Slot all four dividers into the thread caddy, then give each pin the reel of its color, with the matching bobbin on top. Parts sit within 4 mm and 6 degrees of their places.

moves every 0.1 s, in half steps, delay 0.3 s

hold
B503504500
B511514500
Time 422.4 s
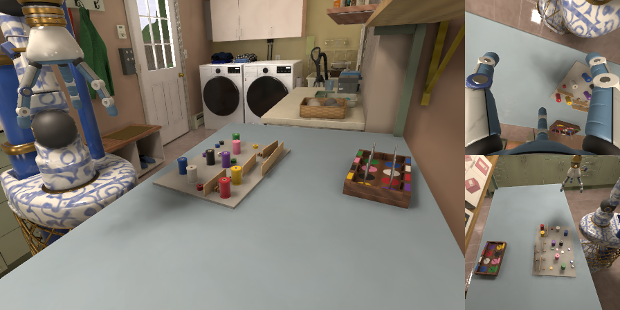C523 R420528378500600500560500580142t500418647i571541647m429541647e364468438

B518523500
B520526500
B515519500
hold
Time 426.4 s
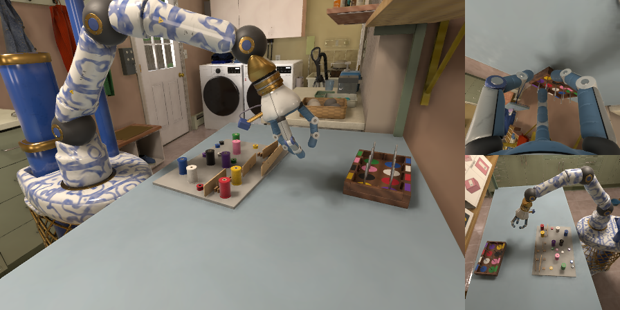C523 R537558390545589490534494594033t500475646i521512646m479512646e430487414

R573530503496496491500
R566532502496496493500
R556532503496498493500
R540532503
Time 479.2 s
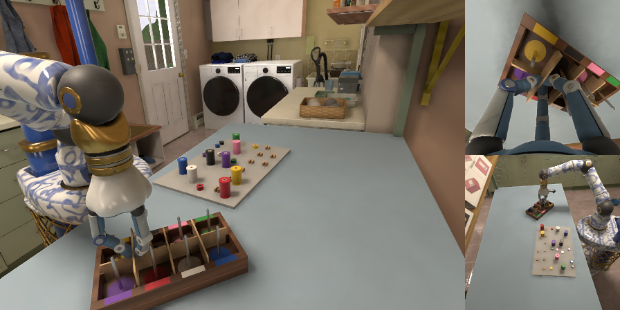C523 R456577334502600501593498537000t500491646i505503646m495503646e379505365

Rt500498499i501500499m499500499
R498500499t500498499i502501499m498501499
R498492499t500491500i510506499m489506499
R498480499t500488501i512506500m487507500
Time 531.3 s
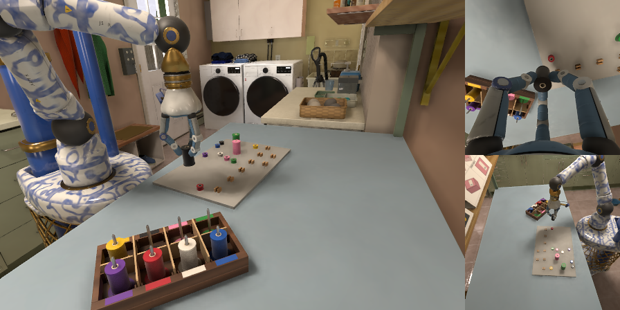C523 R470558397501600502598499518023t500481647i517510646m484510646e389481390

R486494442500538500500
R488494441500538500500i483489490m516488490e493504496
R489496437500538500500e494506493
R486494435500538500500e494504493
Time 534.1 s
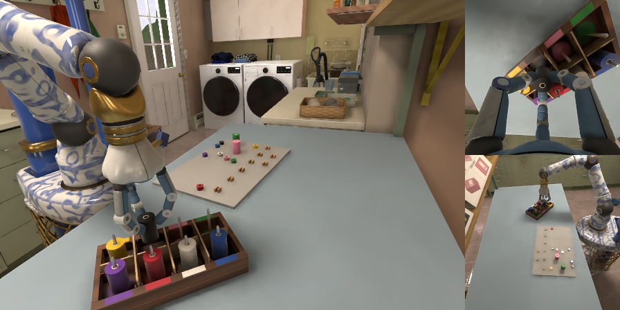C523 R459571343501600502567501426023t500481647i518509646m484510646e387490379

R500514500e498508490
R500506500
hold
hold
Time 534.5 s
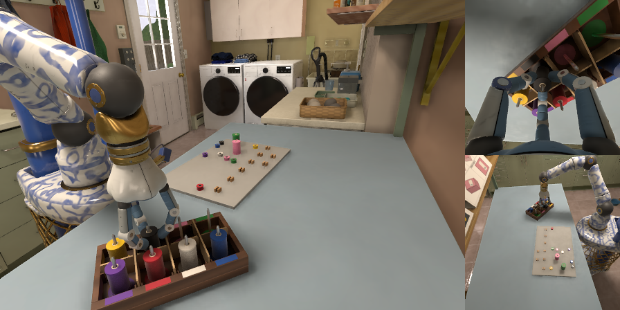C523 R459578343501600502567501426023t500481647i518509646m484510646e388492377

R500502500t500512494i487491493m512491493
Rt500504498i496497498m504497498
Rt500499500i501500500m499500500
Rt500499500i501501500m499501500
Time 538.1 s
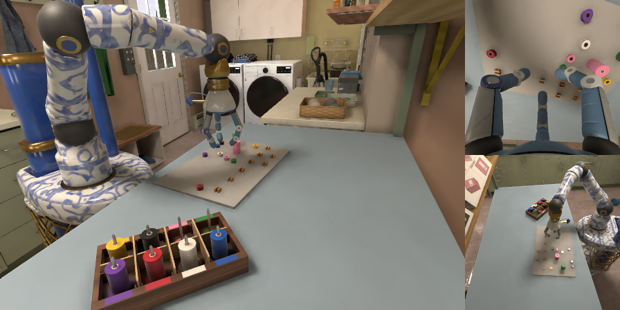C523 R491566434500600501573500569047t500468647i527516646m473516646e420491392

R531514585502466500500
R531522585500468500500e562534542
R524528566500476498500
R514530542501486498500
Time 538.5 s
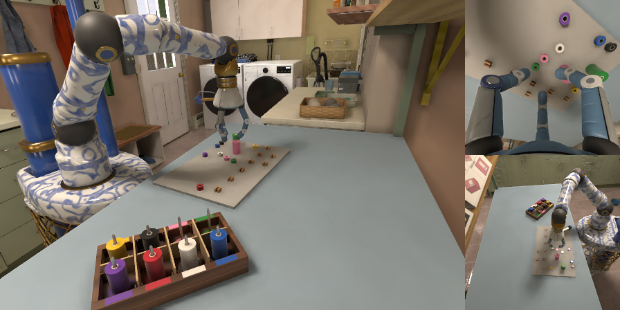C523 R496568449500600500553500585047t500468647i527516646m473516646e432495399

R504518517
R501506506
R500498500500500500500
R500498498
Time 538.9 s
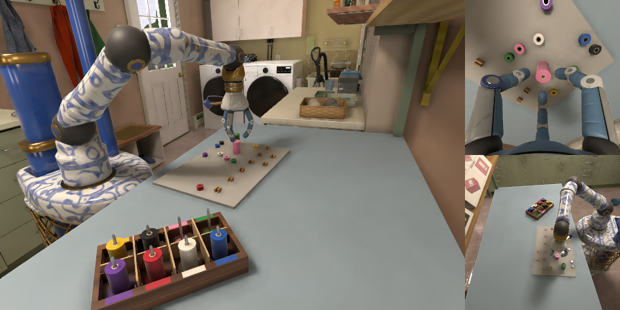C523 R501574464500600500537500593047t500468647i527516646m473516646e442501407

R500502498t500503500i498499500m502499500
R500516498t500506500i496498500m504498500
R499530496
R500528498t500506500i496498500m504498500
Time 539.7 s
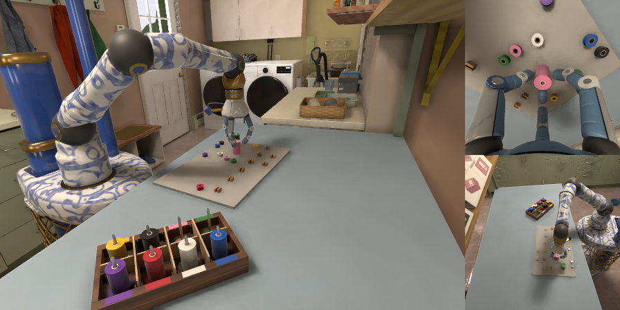C523 R501580464500600500537500593036t500475647i523514646m477513646e444503406

Rt500506500i496497500m504498500
Rt500502499i500499499m501499499
Rt500506496i492495496m508494496
Rt500512493i485491492m515490491
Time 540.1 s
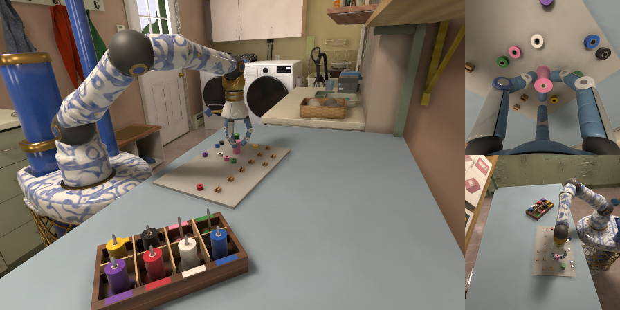C523 R501581464500600500537500593026t500482647i519512647m481511647e444504406

Rt500516492i481489490m519488489
R500496500
R500476498
R498452492500502500500e487488497
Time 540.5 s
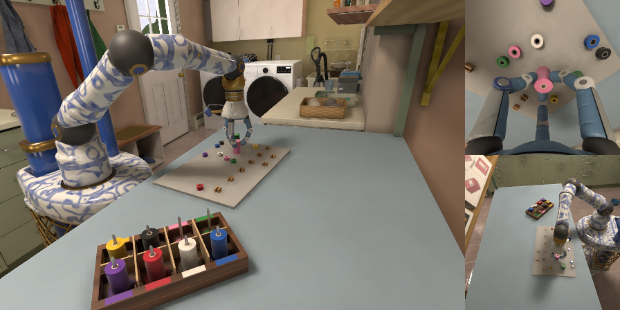C523 R501581464500600500537500593024t500483646i518511646m482511646e444504406

R490436469500506500500
R484430444500510500500
R479442421500516500500
R475460405499520502500e441474453
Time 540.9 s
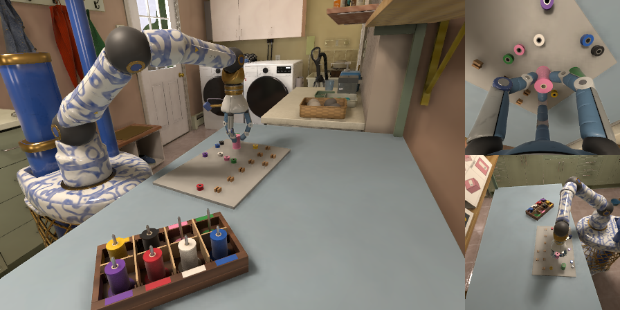C523 R500574462500600501538500593023t500483646i518511646m482510646e442502406

R473474398499524502500e439480451
R472482394500528500500e435482454
R469490392500530500500e434484458
R470492394499530502500e438486464
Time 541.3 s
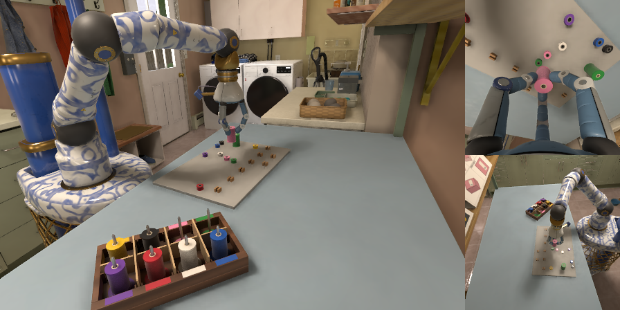C523 R496562444500600501549500587023t500483646i518511646m482510646e431495398

R472492396499532502500e443490471
R472492394498532500500e444492475
R471490392498532500500e445494478
R472490394500534500500e452496481
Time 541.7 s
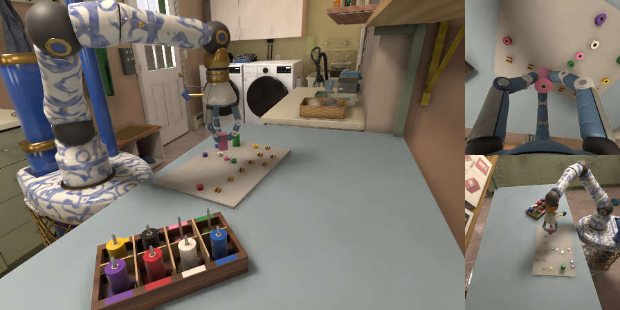C523 R490560421500600501567499574023t500483646i518511646m482510646e417492388

R472492394500534500500e454498482
R472492394498532500500e461500485
R474492395498532500500e468504485
R474492393498530500500e471506484
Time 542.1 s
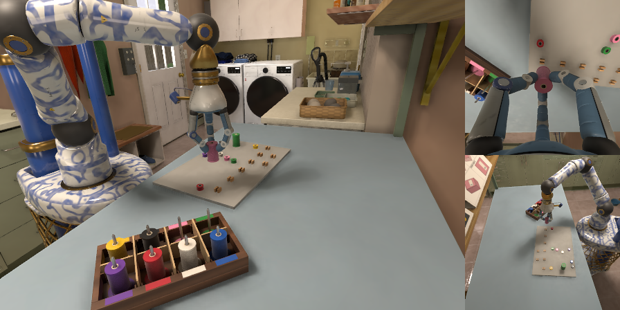C523 R484558397500600501584499555023t500483646i518511646m482510646e405490383

R471492392498528500500e475508483
R472494394498528500500e481512482
R472502396500524500500
R474508401500520500500
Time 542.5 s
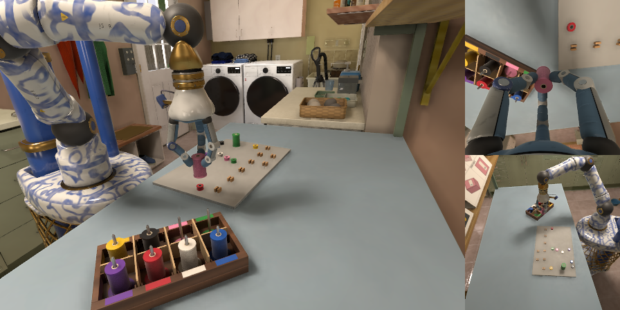C523 R478556374500600501594499534023t500483646i518511646m482510646e397491379

R479518425498516500500
R489524453
R495516479498504499500
R499506494
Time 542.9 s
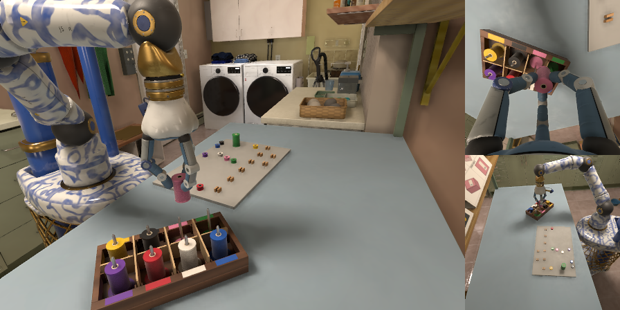C523 R473557352500600501598499517023t500483646i518511646m482510646e394495374

hold
hold
R500504502500500502500
R501508504
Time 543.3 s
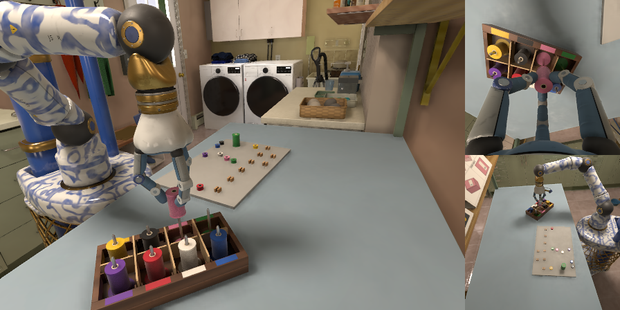C523 R471560348501600500599499514023t500483646i518511646m482510646e393497373

R503516503500500502500
R500524502
R500532500e497516488
R500538500
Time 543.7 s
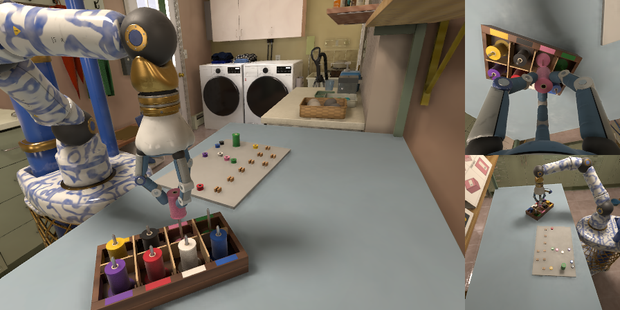C523 R472562348500600500599500514023t500483646i518511646m482510646e393497373

R500540500
R500542500
R498540500
R500536500
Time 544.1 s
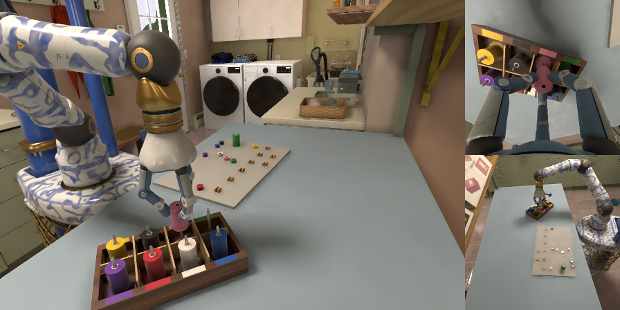C523 R472569348499600500599501514023t500483646i518511646m482510646e393499371

R500526500
R500516500
hold
hold
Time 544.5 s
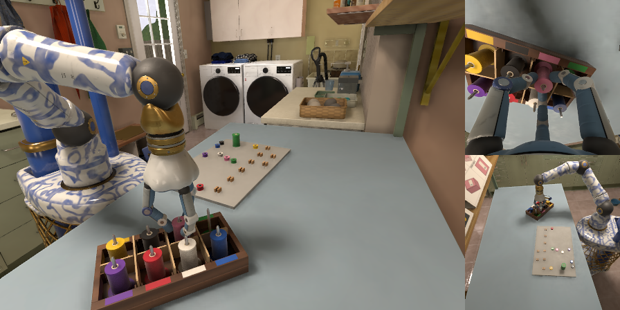C523 R472577348499600500599501514023t500483646i518511646m482510646e394502369

R500500500502500500500
hold
Rt500511495i487491493m513491493
R500502500t500504498i495497498m505497498
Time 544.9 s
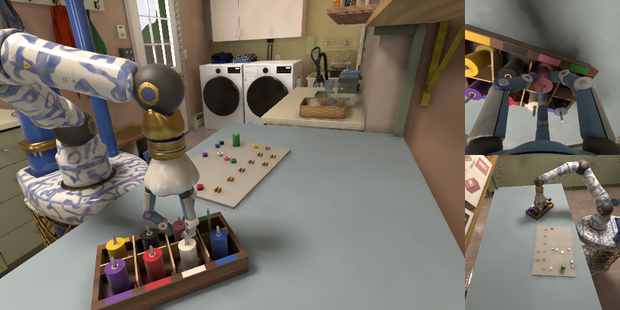C523 R472579348499600500599500514023t500483646i518511646m482510646e394502368

Rt500499500i501500500m499500500
Rt500499500i501501500m499501500
Rt500498500i501501500m498501500
Rt500498500i501501500m497502500
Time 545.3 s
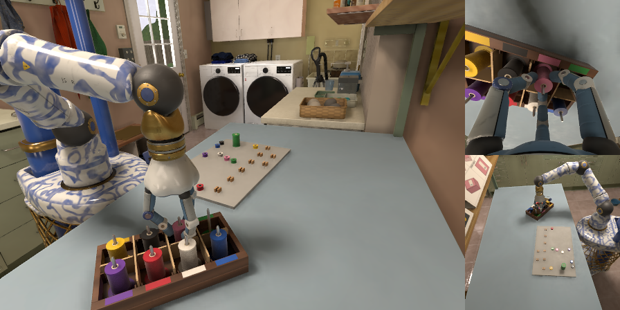C523 R472579348500600501599500514024t500483646i518511646m482510646e394502368

R500498500t500492500i505503500m494504501
R500480500t500485500i508505500m488507501
R501460504t500483500i507504500m487508501
R505450528500494500500t500490500i503502500m492504500e499480515
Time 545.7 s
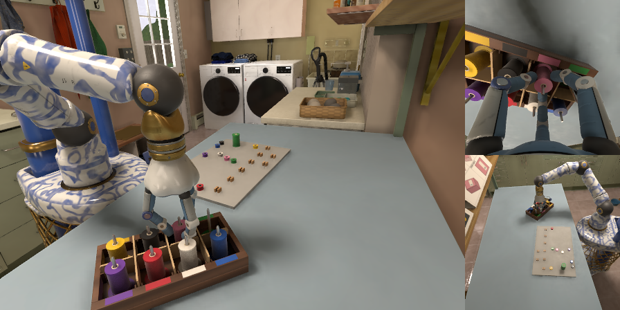C523 R472579348500600501599500514027t500481646i520512646m482511645e394502368

R514448556500490500500t500499500i501500500m499500500e503474520
R518462582500484502500m503498500e508474523
R522478598500480502500t500503500e512476524
R523490603500478500500e515480521
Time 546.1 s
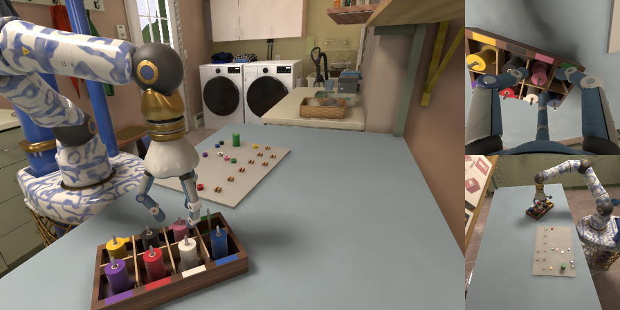C523 R473570352500600501599500517051t500465646i527516646m470518646e393500370

R523498603500476500500e519486518
R523502603502474500500
R523502603502472500500
R523502603502470500500
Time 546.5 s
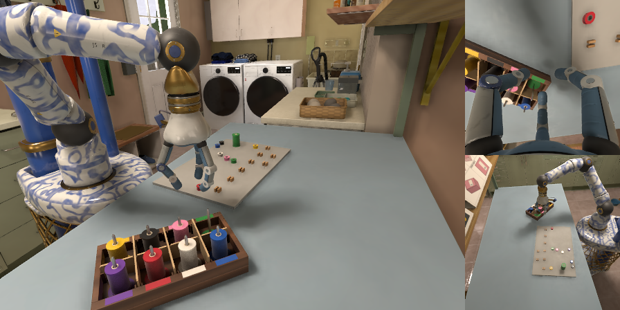C523 R477566373500600500595500532047t500468646i527516646m473516646e396494376

R523502601502470500500e537500516
R523502603500468500500e543502514
R523500603500468500500e547502517
R523502603502470500500e551504523
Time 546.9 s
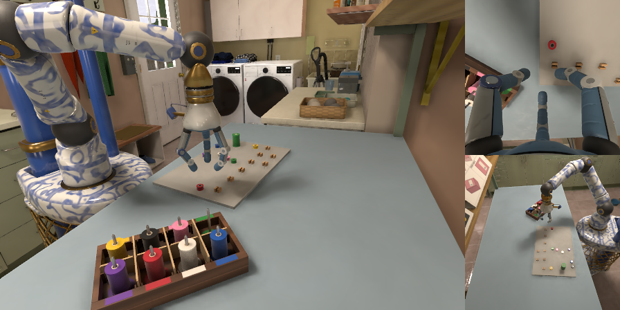C523 R482566396500600500586500551047t500469646i527516646m473516646e402492380

R523502603502468500500e554508526
R523502601502468500500e554508528
R523502601502470500500e557510531
R525502601502470500500e559512537
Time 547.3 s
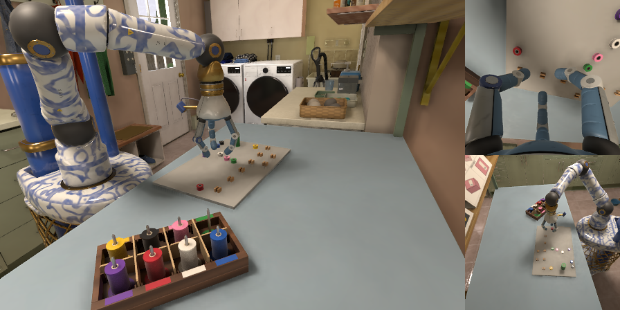C523 R487567419499600500572500570047t500469646i527516646m473516646e412492385

R525500603502470500500e560514543
R523500603502472500500e561516547
R523502601501474498500e560518551
R523504601501474498500e557520556
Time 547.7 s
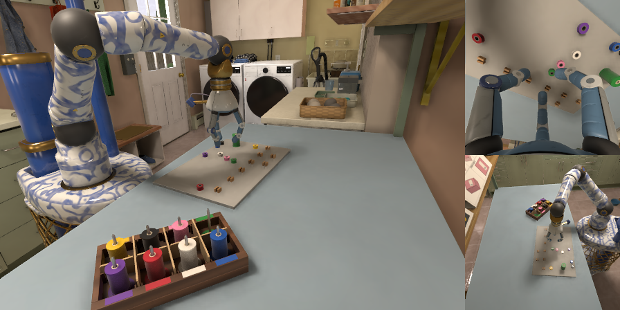C523 R492567441499600500553500585047t500469646i527516646m473516646e425494392

R523506601501476498500e556522562
R524512597500478500500e553526565
R522518591502482500500e549528564
R515524568501488498500e534524547
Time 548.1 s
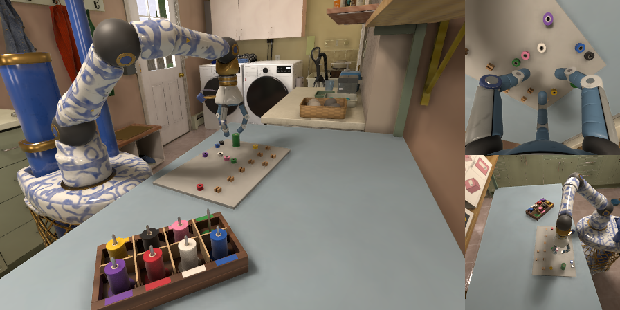C523 R497568464499600500535500594047t500469646i527516646m473516646e438498404

R509526543501492498500
R504518517
hold
hold
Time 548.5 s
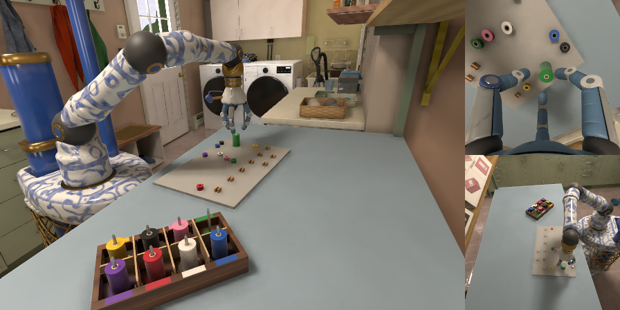C523 R500573481499600500524500597047t500469646i527516646m473516646e448504417

hold
R500516500t500501500i498499500m502499500
R500532500t500504500i496498500m503498500
R500530500
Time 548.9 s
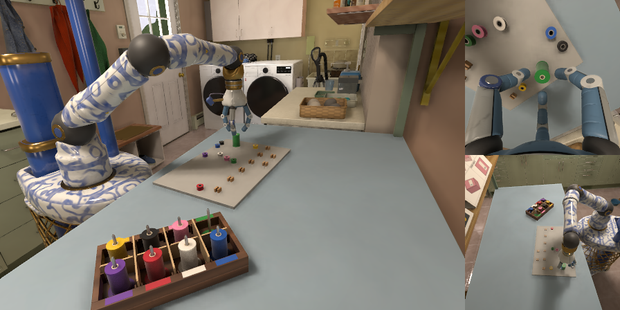C523 R501574483499600501523500597047t500469646i527516646m473516646e449505419

R500518500i496498500m503498500
R498508500t500504500i497498500m503498500
Ri497498500m503498500
Rt500504500i497498500m503498500
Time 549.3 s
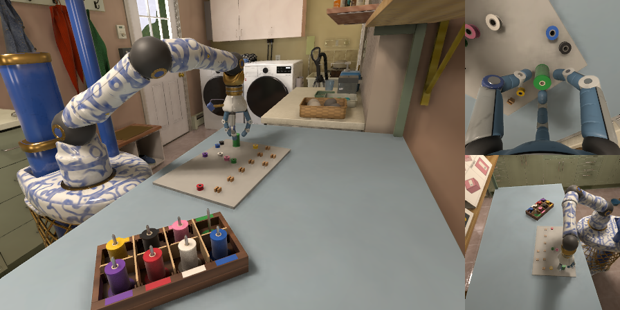C523 R501580483499600501523500597040t500472646i524514646m476514646e450507419

Rt500504500i496498500m503498500
Ri496498500m503498500
Rt500504500i496498500m503498500
R500500500i496498500m504498500
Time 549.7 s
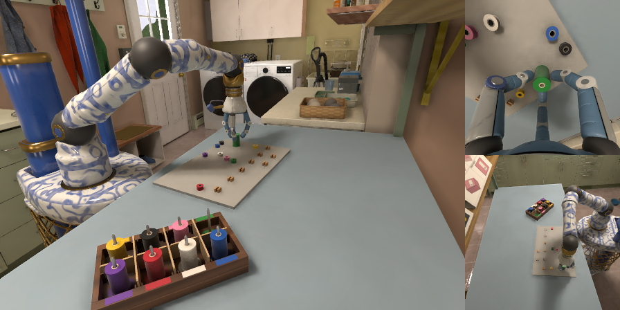C523 R501581483499600501523500597032t500476646i521512646m479512646e450507418

Rt500501500i501500500
R500496498t500504498i494496497m506497497
R500476498t500509496i487492493m513493493
R498452492500502500500t500510496i486492493
R494434468500510500500m511494494e477472483
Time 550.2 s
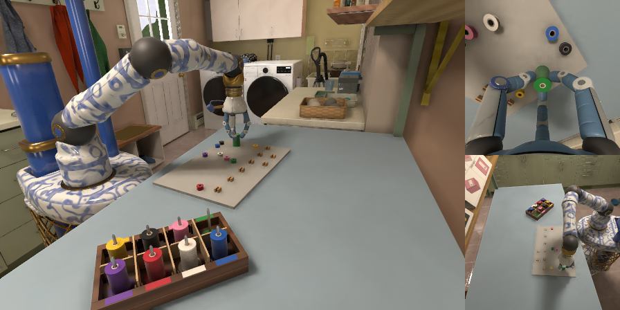C523 R501581483500600501523500597026t500479646i518511647m482510647e450507418

R492430442498518500500m511494495e465466465
R488442418498528500500t500509496i486492493m512494494e456464453
R487460404500534500500t500511495i484491492m513493493e447466445
R486476402500538500500t500512494i482490490m515492492e448472447
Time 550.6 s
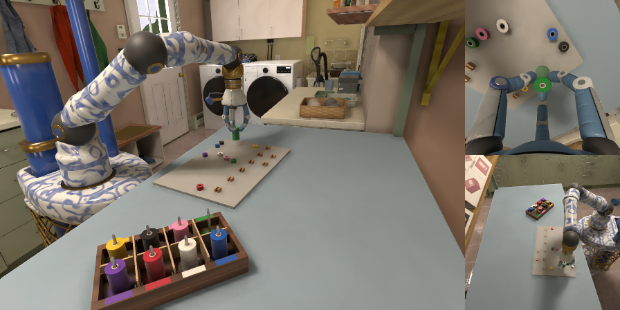C523 R500572480500600501526499596023t500480646i517510646m483509645e447503417

R488484408500538500500t500513494m516491491
R487492415499538502500
R488494417499538502500
R489494422500538500500
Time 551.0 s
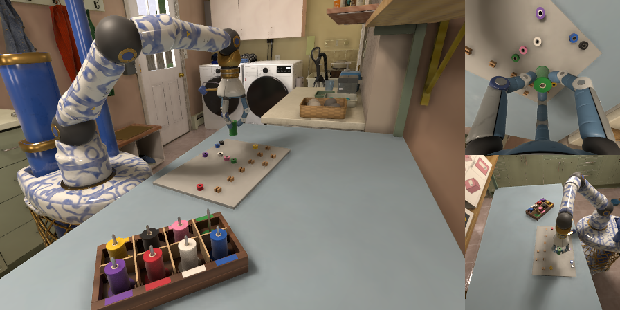C523 R498562461500600501548499588023t500480646i517510646m483509645e437496405

R489494422500538500500e460490473
R490496424499538502500e465492476
R490496426499538502500e467490481
R489494429500538500500e465488484
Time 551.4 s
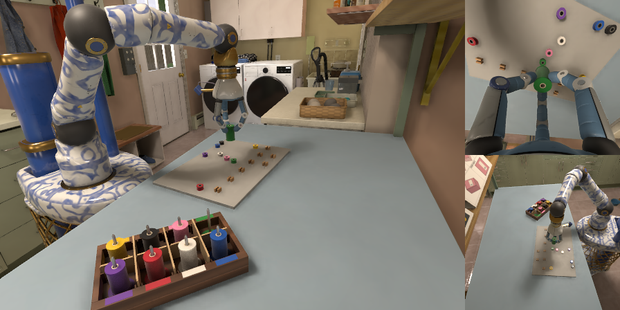C523 R496560442500600501571499570023t500481645i517510646m483509645e426491398

R489494429500538500500e466490486
R491494428498538500500e470492489
R491494430498538500500
R491494428500538500500m517492491
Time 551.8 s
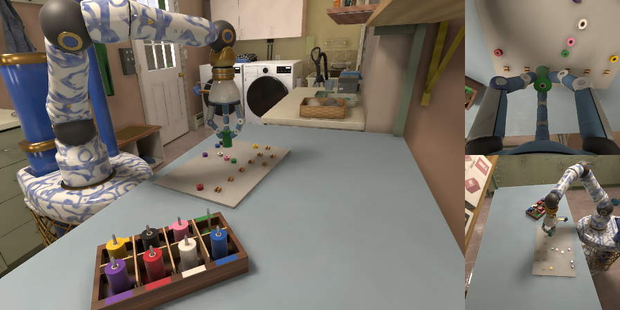C523 R494559428500600501586500550023t500481645i517510646m483509645e419489393

R490496426500538500500
R490496426498538500500
R491494428498538500500
R490494424500538500500e484502485
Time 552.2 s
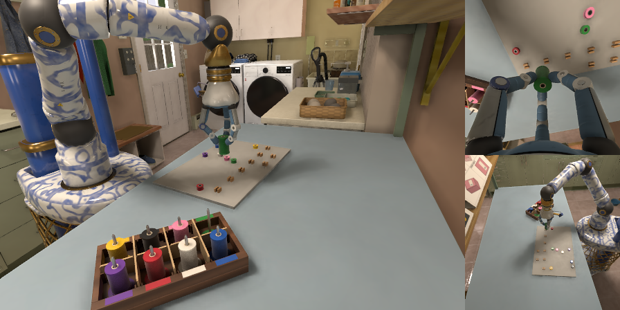C523 R492558410500600501598500520023t500481645i517510646m483509645e412488391

R489494422500538500500e486506483
R488494418500538500500
R488494418498538500500
R489494412498540500500
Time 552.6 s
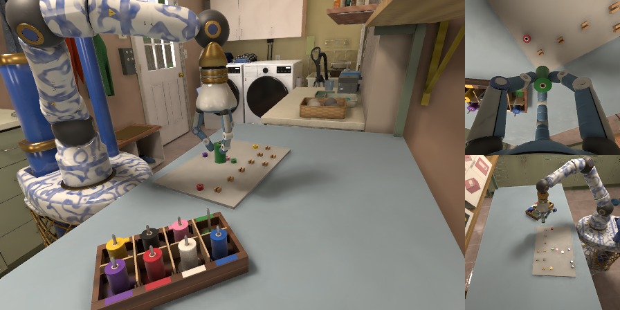C523 R490557394500600501600500491023t500481645i517510646m483509645e408487389

R488498408500538500500
R487502404500536500500i482489489m517493491e498522474
R487508404498534500500
R492520426498524500500
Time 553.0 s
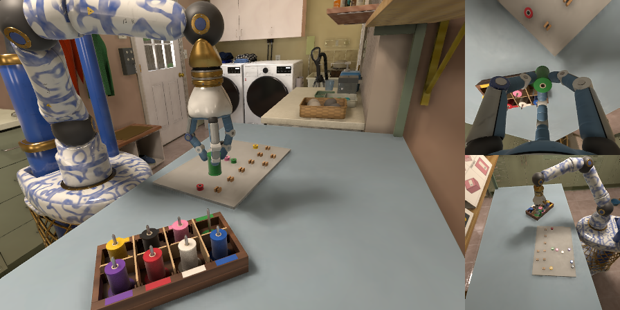C523 R487556376500600501593500463023t500481645i517510646m483509645e406488386

R494526450498516499500
R496518476
hold
hold
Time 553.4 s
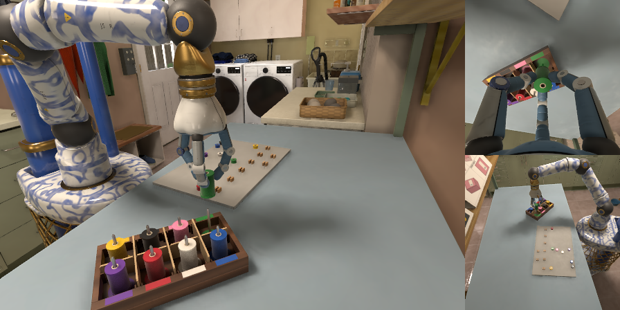C523 R485558357500600501581501442023t500481645i517510646m483510645e407494380

hold
R500502500502500500500
R502506500501500498500
R502514500501500498500
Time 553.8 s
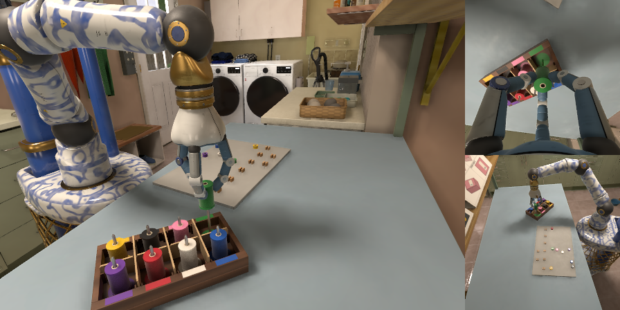C523 R485561354500600500579500439023t500481645i517510646m483510645e407494379

R500522502
R500530500
R500538500
R500540500
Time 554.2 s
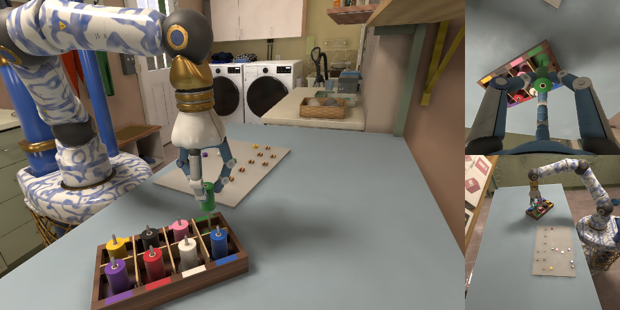C523 R485562354501600501579500439023t500481645i517510646m483510645e406495379

R500540500m516492492
R498540500e499514486
R498538500
R500526500
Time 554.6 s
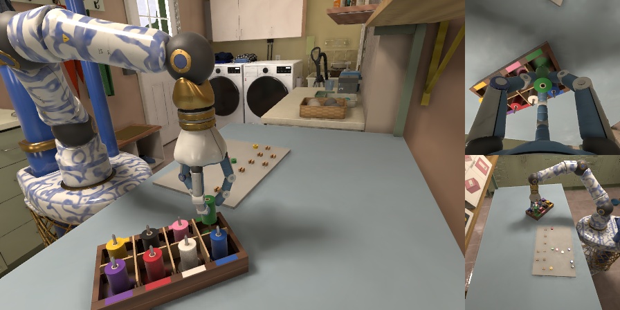C523 R485570354501600502579500439023t500481645i517510646m483510645e406496377

R500514502
R500506500
hold
hold
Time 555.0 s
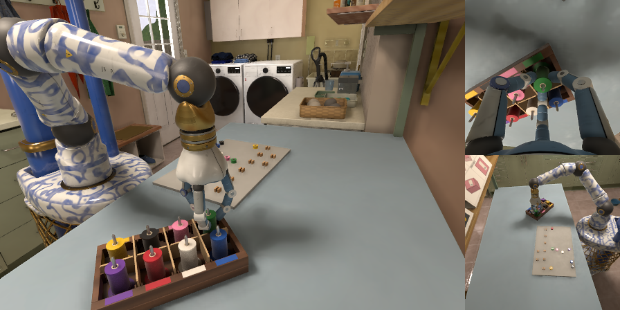C523 R485578354501600502579500439023t500481645i517510646m483509645e407499375

hold
R500500500t500506497i490494495m508496496
R500502500t500501500i499500500m501500500
Rt500499500i501500500m499500500
Rt500499500i501501500m499501500
Rt500498500i501501500m498501500
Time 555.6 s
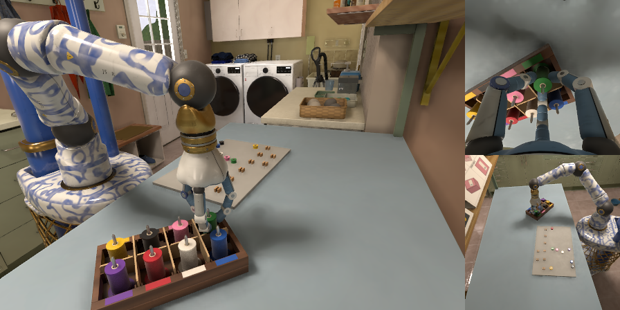C523 R485579354501600501579500439023t500481645i517510646m483509645e407499375

R500496500t500497500i502501500m498501500
R500478500m498501500
R499458502500498500500i503501500
R496446516500488500500t500498500m498501500
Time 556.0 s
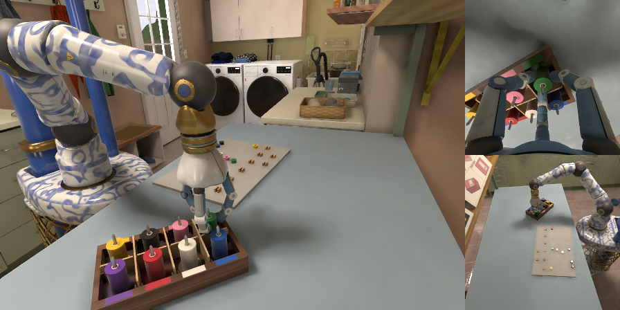C523 R485579354501600502579500439028t500478646i519511646m481511646e407499375

R495446530500478500500i502501500
R493460537500470500500t500498501m498501501
R493478539500466500500i501501500m499501501e485488506
R493490537500464500500
